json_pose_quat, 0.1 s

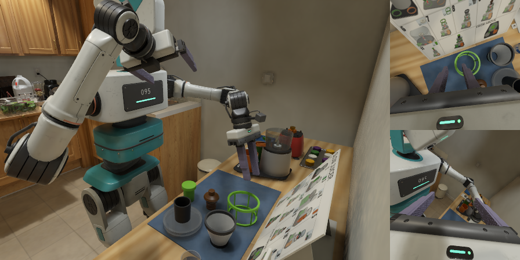R 331 -64 484, -24 88 -41, 88 38 29, 128. L 558 81 145, 30 -8 -95, -25 -97 1, 44. Base. Camera 750 -573 531, -52 79 -33, 83 55 1
{"right": {"position": [0.331, -0.064, 0.484], "rotation": [0.374, -0.392, -0.741, -0.396], "gripper": 0.128}, "left": {"position": [0.558, 0.081, 0.145], "rotation": [0.023, 0.979, -0.124, 0.157], "gripper": 0.044}, "base": [0.000, 0.000, 0.000]}

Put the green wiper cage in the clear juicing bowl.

{"right": {"position": [0.331, -0.065, 0.484]}, "left": {"position": [0.556, 0.043, 0.118], "rotation": [0.028, 0.972, -0.158, 0.170]}}
